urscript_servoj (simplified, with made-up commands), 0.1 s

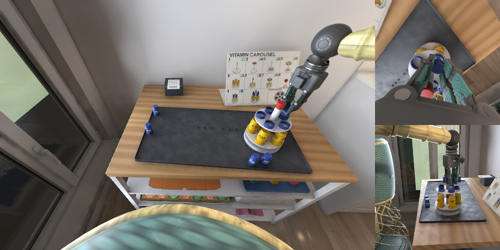R joints 134 46 52 108 117 78 97, 698 -237 1004, 0 0 -100, -75 -67 0, 23. Torso joints 521. Camera 128 22 1371, 67 20 -71, 29 -96 0
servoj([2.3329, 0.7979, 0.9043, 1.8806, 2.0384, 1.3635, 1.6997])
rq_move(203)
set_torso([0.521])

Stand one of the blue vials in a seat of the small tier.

servoj([2.3331, 0.7977, 0.9048, 1.8799, 2.0397, 1.3639, 1.6993])
rq_move(180)
